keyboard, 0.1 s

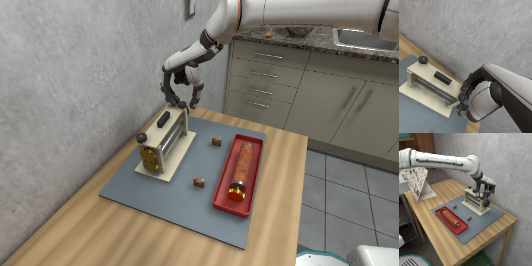R -50 367 562, 0 100 0, -93 0 36, 41, tips 22 35 177, 33 97 178, 9 97 178, -14 57 94, -31 55 84. Base. Camera 532, 0 67 74, 100 0 0

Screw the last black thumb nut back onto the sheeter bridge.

> a8 r1 w1
